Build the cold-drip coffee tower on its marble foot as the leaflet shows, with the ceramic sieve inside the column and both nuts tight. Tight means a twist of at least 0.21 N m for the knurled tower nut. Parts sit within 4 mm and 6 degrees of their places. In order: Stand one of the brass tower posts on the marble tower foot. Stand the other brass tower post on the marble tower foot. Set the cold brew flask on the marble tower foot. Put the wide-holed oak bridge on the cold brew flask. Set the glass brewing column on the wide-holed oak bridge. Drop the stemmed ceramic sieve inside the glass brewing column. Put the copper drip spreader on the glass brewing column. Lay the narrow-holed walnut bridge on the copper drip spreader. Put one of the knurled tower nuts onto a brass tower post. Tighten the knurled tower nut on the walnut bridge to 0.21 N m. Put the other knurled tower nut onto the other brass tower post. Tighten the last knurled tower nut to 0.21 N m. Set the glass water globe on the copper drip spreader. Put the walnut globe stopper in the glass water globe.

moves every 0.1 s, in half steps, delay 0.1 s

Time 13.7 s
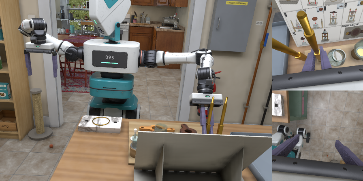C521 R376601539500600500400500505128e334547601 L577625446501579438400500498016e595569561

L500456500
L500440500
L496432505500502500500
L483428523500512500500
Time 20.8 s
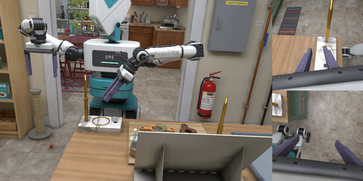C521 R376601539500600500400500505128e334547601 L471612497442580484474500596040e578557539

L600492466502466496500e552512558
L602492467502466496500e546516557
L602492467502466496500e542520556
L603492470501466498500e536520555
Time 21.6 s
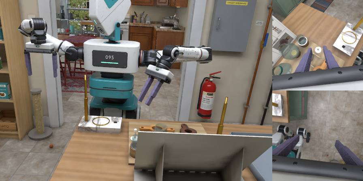C521 R376601539500600500400500505128e334547601 L514609484458582461431499573040e595565561

L605498475499464497500
L606500473499464497500
L606500473500466500500
L607502471500466500500
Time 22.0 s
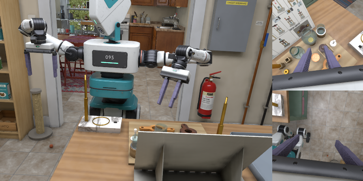C521 R376601539500600500400500505128e334547601 L537608477470582451414500551045e599571570

L605502470498464499500
L603502470498464499500
L604504468498466499500
L604506463498468499500
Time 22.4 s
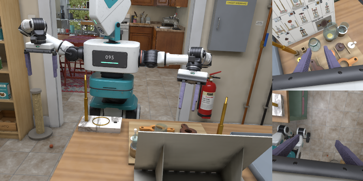C521 R376601539500600500400500505128e334547601 L561609470484581444404499527045e600575574

L603506461496468498500e497496496
L598508458496468498500e497490492
L590510456494472499500e497490488
L565516462496482498500
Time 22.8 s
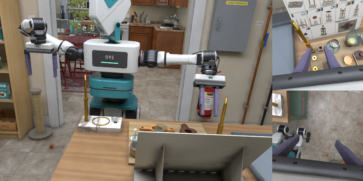C521 R376601539500600500400500505128e334547601 L583610461498580440400500503045e600575574

L536520471496492498500
L513512482
L503504495498498499500
hold
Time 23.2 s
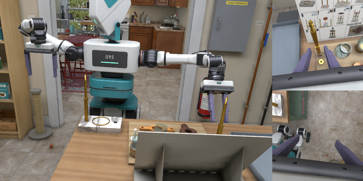C521 R376601539500600500400500505128e334547601 L590613456502579438400500497045e599574571

L500500500
L501502498
L501514489
L500528478500502500500
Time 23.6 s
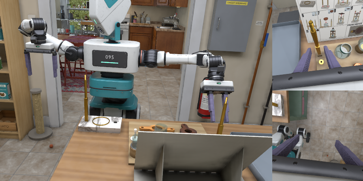C521 R376601539500600500400500505128e334547600 L590614456502579438400500496045e599574571

L500538471
L501540470
L500536471500500500500
L500530476
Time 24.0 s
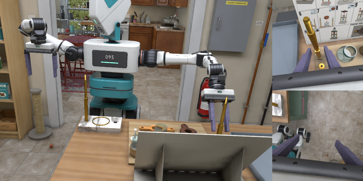C521 R376601539500600500400500505128e334547600 L590622449502579439400500497045e598573566

L500516487
hold
hold
L500500500500500500463
hold
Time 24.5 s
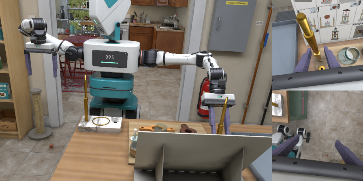C521 R376601539500600500400500505128e334546601 L590625447502579438400500497045e597573563

L500502500
hold
hold
hold
hold
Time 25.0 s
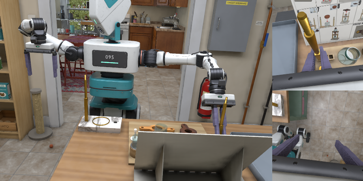C521 R376601539500600500400500505128e334546600 L590625447502579438400500497016e597573563

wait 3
L500478500
L500454500
L498438499e495480496
L493436501500504500500e495478496
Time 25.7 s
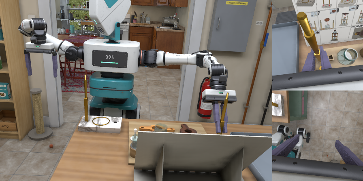C521 R376601539500600500400500505128e334547600 L590619447502579439400500497016e597572563

L468442516500516500500
L438454532500528500500
L419464543500534500500
L406466548500536500500
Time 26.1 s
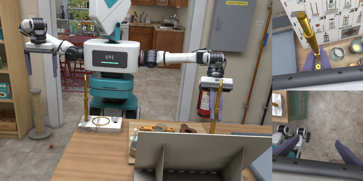C521 R376601539500600500400500505128e334547601 L581608452493579439401500512016e597569565

L401470550500536500500
L400474552502536501500
L400478552501538503500
L399482549501538503500e500494504
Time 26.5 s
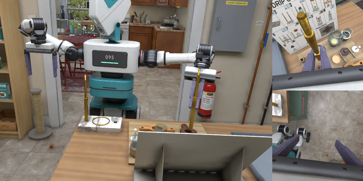C521 R376601539500600500400500505128e334547601 L560601463477579443408501538016e598571569

L400490547502538501500e498488499
L401494546500538500500
L402500546500538500500
L405504546501538503500
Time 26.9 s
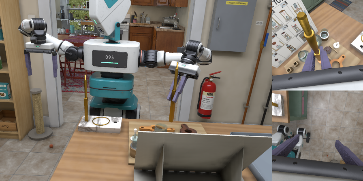C521 R376601539500600500400500505128e334547600 L535599475460579453425501566016e598569568

L406508544501538503500
L405514546502538501500
L405518546500538500500e488482474
L404520547499538502500
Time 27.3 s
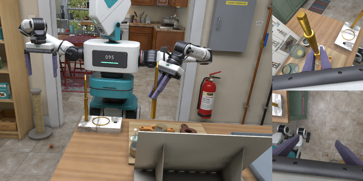C521 R376601539500600500400500505128e334547601 L517602484449579466444500583016e597568565

L404520547499538502500
L404524547502538501500
L403528549502536501500e472480451
L405530550500536500500e469480450
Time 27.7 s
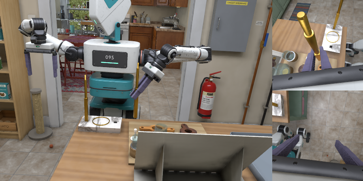C521 R376601539500600500400500505128e334547601 L493608496441579484473499596016e591563554

L408530549499536502500e464486445
L413532547499534502500
L437532534500524500500
L466530519500516500500
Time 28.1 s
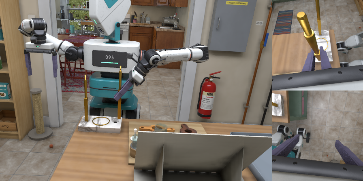C521 R376601539500600500400500505128e334546601 L476615506439579498496500600016e584561544

L488518507
hold
hold
hold
L500510500
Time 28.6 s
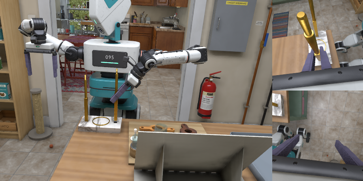C521 R376601539500600500400500505128e334547601 L473618507439579501501500600016e582562541

L500520500
L500524500
L502526501
L502530501
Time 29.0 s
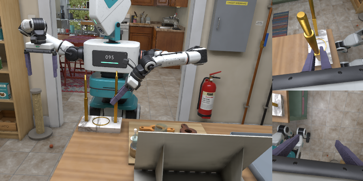C521 R376601539500600500400500505128e334547601 L473622507439579501501500600016e582563540

L500532500e499504497
L500518500
hold
hold
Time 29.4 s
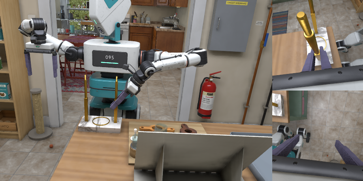C521 R376601539500600500400500505128e334547601 L473628507438579501501500600016e582565540

L501500498500500500524
hold
hold
hold
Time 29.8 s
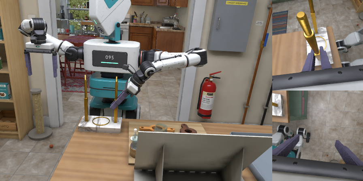C521 R376601539500600500400500505128e334547601 L473628507438579501501499600016e582565540

hold
hold
hold
hold
